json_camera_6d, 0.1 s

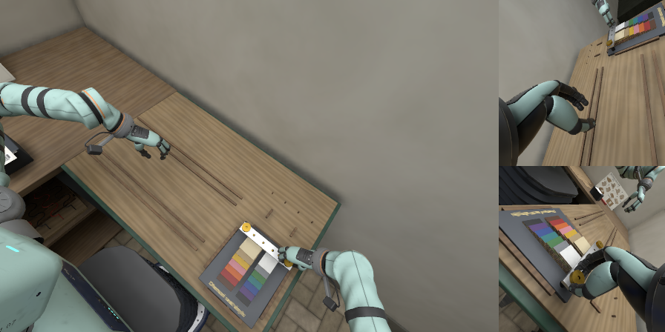R 114 275 647, -11 52 85, -85 -49 19, 19, tips 12 23 104, 20 55 105, 5 54 105. L -276 -31 660, -11 51 85, -99 5 -16, 25, tips 13 -21 104, 20 -58 105, 5 -58 105. Base. Camera 1599, 11 -51 -85
{"right": {"position": [0.114, 0.275, 0.647], "rotation": [-0.516, 0.699, -0.495, -0.850, -0.493, 0.189], "gripper": 0.019, "thumb": [0.012, 0.023, 0.104], "index": [0.020, 0.055, 0.105], "middle": [0.005, 0.054, 0.105]}, "left": {"position": [-0.276, -0.031, 0.660], "rotation": [0.123, 0.857, -0.500, -0.986, 0.048, -0.161], "gripper": 0.025, "thumb": [0.013, -0.021, 0.104], "index": [0.020, -0.058, 0.105], "middle": [0.005, -0.058, 0.105]}, "base": [0.000, 0.000, 0.000]}

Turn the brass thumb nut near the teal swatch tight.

{"right": {"position": [0.113, 0.276, 0.647], "rotation": [-0.831, 0.423, -0.362, -0.546, -0.747, 0.379], "gripper": 0.004, "thumb": [0.014, 0.037, 0.100], "index": [0.019, 0.046, 0.103], "middle": [0.005, 0.048, 0.103]}, "left": {"position": [-0.276, -0.031, 0.660], "rotation": [0.123, 0.858, -0.499, -0.986, 0.048, -0.161], "gripper": 0.025, "thumb": [0.013, -0.021, 0.104], "index": [0.020, -0.058, 0.105], "middle": [0.005, -0.058, 0.105]}, "base": [0.000, 0.000, 0.000]}
